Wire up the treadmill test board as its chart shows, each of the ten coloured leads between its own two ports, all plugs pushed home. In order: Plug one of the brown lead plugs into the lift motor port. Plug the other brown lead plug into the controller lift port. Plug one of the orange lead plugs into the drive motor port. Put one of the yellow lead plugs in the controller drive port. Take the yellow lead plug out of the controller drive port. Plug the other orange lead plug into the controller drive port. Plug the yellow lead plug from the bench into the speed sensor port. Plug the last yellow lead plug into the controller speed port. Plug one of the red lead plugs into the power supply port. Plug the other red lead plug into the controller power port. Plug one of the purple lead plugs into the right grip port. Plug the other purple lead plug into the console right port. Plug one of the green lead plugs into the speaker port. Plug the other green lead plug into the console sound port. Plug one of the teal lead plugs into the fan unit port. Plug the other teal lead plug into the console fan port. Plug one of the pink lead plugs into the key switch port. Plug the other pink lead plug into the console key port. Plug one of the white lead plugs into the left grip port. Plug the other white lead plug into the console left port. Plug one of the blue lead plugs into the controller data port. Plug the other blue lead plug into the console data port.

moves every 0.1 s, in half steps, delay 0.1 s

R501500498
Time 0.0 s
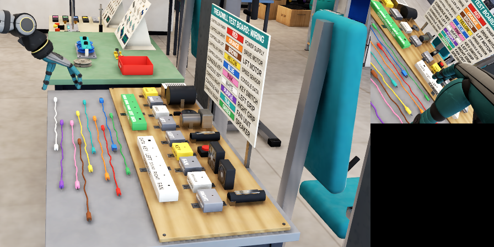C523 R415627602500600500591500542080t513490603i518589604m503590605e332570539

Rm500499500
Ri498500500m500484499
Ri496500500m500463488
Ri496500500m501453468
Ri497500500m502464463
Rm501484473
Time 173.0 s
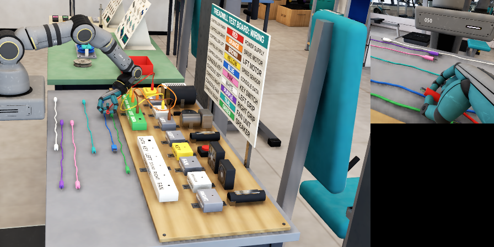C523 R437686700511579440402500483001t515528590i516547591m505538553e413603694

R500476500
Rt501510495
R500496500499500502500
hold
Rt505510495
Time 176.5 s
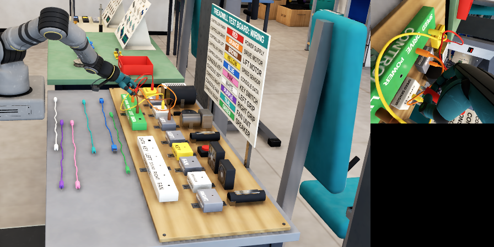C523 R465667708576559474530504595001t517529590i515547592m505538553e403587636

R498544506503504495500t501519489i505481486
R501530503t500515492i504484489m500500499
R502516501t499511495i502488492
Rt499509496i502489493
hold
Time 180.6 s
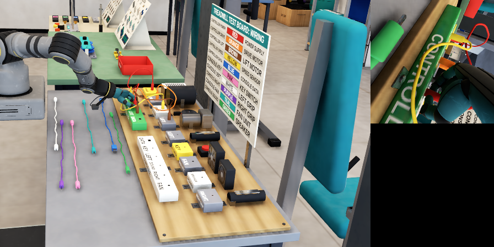C523 R466680710583548473533497594001t515528590i516547591m505538553e411607637

R497496501t499500500i500499500
Rt500499500i500501500
Rt500499500
Rt500499499i499501499
Rt500498499i499502499
R501494498503500511500t500494501i499507499m500499503
R503490499503500521500t500495500i499508499m500498506
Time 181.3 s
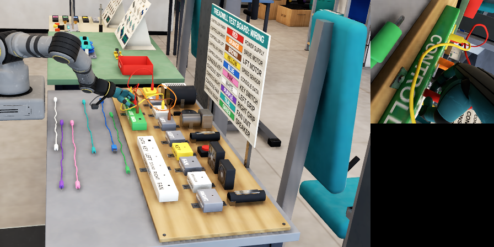C523 R465679710583548473533497594005t515526590i515550592m505538553e411606637

R503486499505498529500t500499500i500505500m500498506
R502486501506498532500t500504500i500497501m500500507e484458495
R500492500504500524500t500505500i500496501
R502498501503500514500t500505500i500495500
Ri501495500
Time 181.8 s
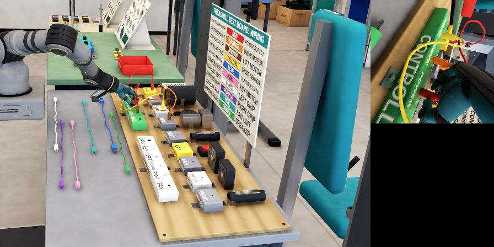C523 R465678710574563475533500595008t515524591i515554592m505536561e409599636

R503502499t500501500i501495500
Rt500497500i501495500
Ri500495500
Rt500503498i500497498
Rt501513494i502490493m500500498
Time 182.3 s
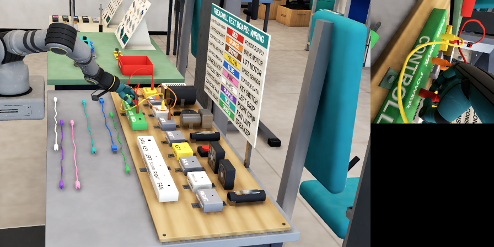C523 R465678711572564475532500595005t514524591i516548592m505537562e408599636

Rt503520489i504484487m500500497
Rt502516492i503486490
Rt502515493i503486491m500500497
Rt502513494i503487492
R501496498t501509496i502490495m500500497
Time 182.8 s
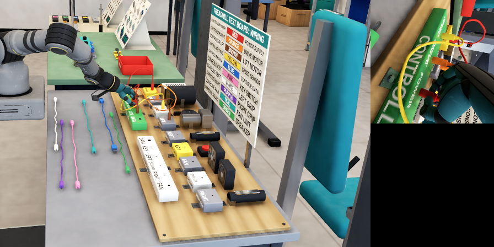C523 R465678710572564475532500595002t515527590i516547591m505537559e408599636

R501492498i502490494
R501486498m500500497
R500482500t501512494i503488492
R500480500t500514492i502486490m500500498
R498480499t501516491i503484489m500501498
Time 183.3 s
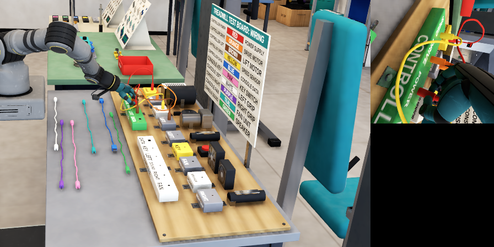C523 R465677710572564475532500595002t516527590i516547592m505537555e408597636

Rt501518489i504483487
Rt501520487i505481485
Rt501521486i505481484
Rt500518489i504483487m500500499
Rt500513493i503487491m500500498
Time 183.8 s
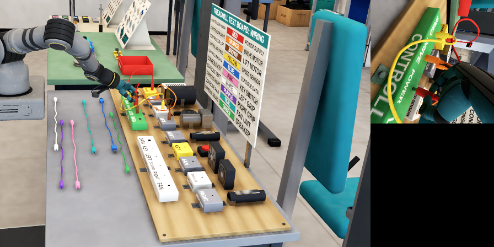C523 R465674710573564475532500595003t516527591i515547592m505538553e407595636

Rt500512494i503488492m500500499
R500500500498500499500t500512493
R499498502493500496500t500513493i503487491
R497500501493500493500t499511494i502489492
R497506501t499509495i502490493
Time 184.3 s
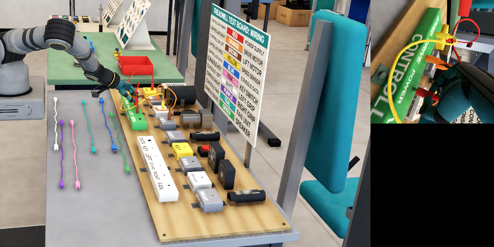C523 R465674710573563475532501595003t516527591i515547592m505538552e407595636

R498508499497500498500
Rm500500501
R500504500t502512494i500489492
Rt503514493i500487491
Rt504516492i501485489
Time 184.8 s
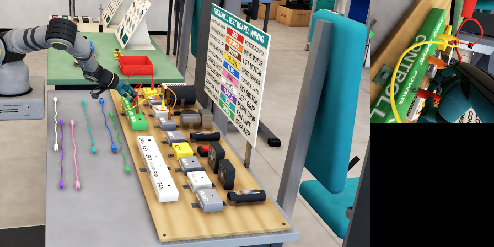C523 R465675711574561473532503595003t512527590i518547592m505538552e408595638

Rt504518490i503483487
Rt505520488i504481485
Rt505521487i504481484
hold
hold
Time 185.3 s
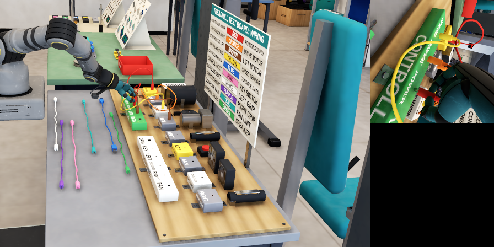C523 R465675711574561473532503595002t513527590i516547592m505538553e408595638

hold
R502496501e499506494
R502492501e497502493
R502488501e496496495
R501486498t504517491i504483487
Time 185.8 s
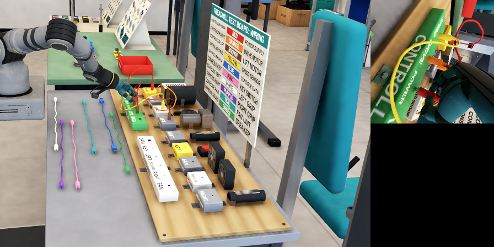C523 R465675711574561473532503595002t514528590i516547592m505538553e408596637

Rt503513494i503487491m500500499
Rt502509496i502490493
R500498500
R500498500
hold
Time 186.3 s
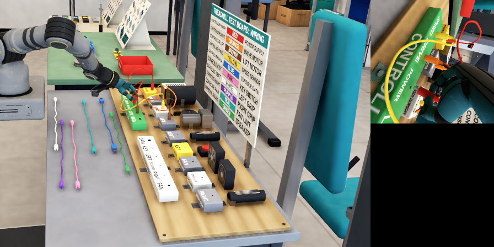C523 R465673711574561473532503595003t515527590i516547592m505538552e407594637

hold
hold
hold
hold
hold
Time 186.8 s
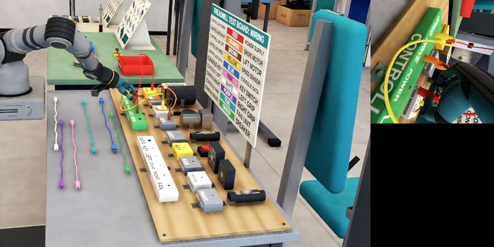C523 R465673711574561473532503595003t515527590i516546592m505538552e407594637

hold
hold
hold
hold
hold
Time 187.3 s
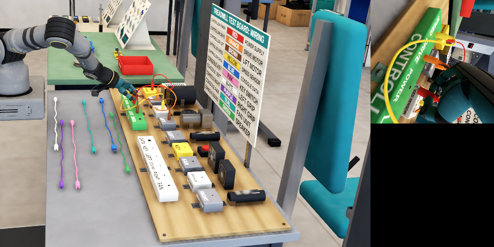C523 R465673711574561473532503595003t515527590i516546592m505538552e407594637

hold
hold
hold
hold
hold
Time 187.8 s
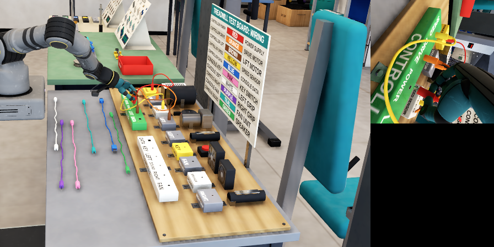C523 R465673711574561473532503595003t515527590i516546592m505538552e407594637

hold
hold
hold
R500502500500500493500
R502504501499500487500
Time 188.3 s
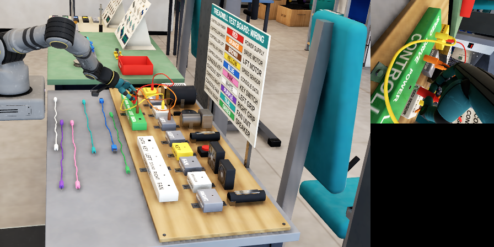C523 R465673711574561473532503595003t515527590i516546592m505538552e407594637

R502506501497500479500
R504508500495500478500
R502512501497500482500
R500512500499500487500
R497512498
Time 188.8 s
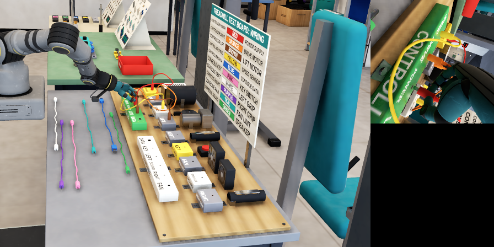C523 R466674711582551472533500595003t515527590i516546592m505538552e410599638

R496508500
hold
Rt503512494i502489492m500500501
Rt503514493i502487491
Rt504517491i503485489
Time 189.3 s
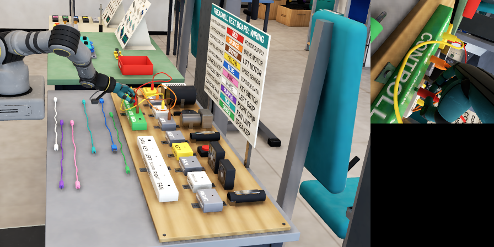C523 R465675711583549472533500595003t514527590i516546592m505538552e410601638

Rt504519490i504483488
Rt504520488i504482485
Rt505521487i505481484
Rt504521487
hold
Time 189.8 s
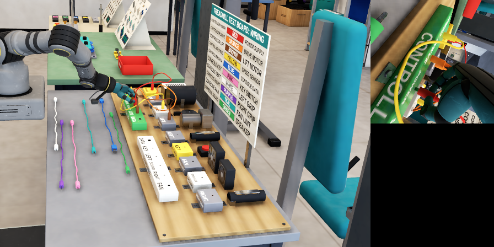C523 R465675711583549472533500595002t514527590i515547592m505538553e410601638

R500504500
R498510499
R498516499
R498522499e504520498
R498526499
hold
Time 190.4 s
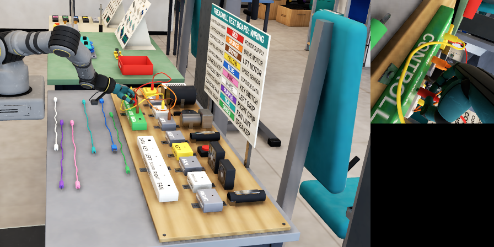C523 R465676711583548472533500595002t514527590i515547592m505538553e411602638

R501512498
R500504500
R500500500
hold
R500500500
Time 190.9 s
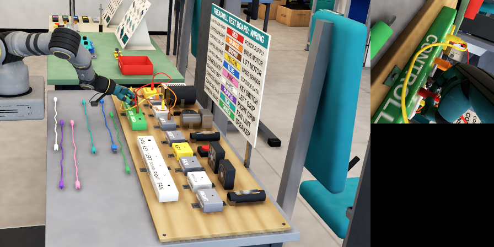C523 R465677711583549472533500595002t513528590i515547592m505538553e411603638

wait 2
R500498500t502514492i503486490
R500496500t501504498i501496498
Rt500499500i500501500
R500496500t500498500i500502500
R494494501t500498500
R485488505t500497500i500502500
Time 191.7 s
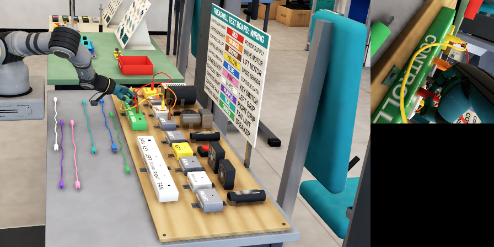C523 R465677711583549472533500595004t514526590i515548592m505538553e411602638

R466478512t500494500i499508499m500499502
R452468517t500496500m500500505e497484505
R441456519t500499500m500500505e493476503
R437442517m500500505e488466500
R445420513t501501500m500500504e477446495
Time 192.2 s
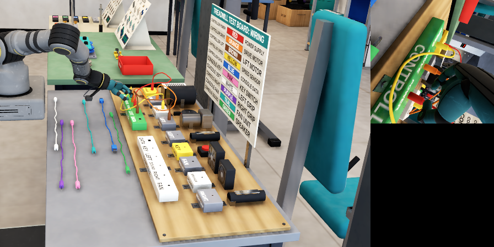C523 R458672713583549472532500595013t514521590i515556591m505538557e410599639

R461402509m500499504e463432491
R500400519e466434498
R541410536e482450514
R583426557e504472538
R604440568e520490551
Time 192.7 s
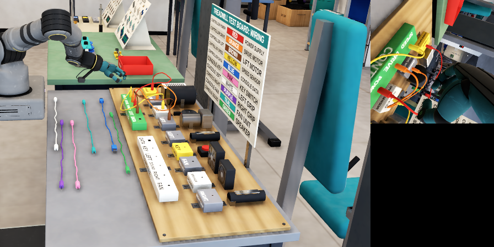C523 R451656716583549472532500595012t514522590i515557591m505537562e405587638

R595454562e523500550
R573468549e519504541
R544482528e513504525
hold
hold
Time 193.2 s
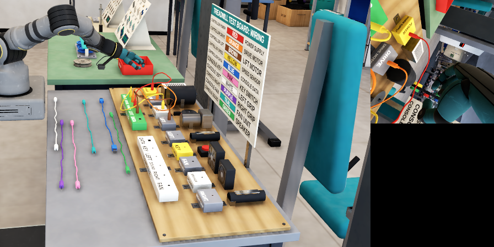C523 R469645728582549471533500594012t514522590i515557591m505536562e408586647

hold
hold
B500497500
B499489500
B498478500
B497466500
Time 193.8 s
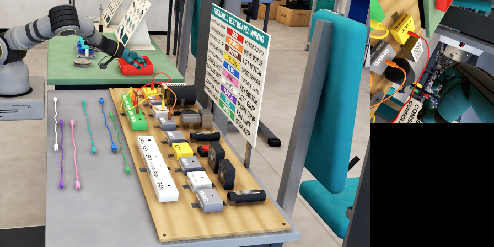C523 R470645728583549472533500595012t514522590i515557591m505536562e409586646

B496455500
B495445499
B494438499
B493434500
B493431500
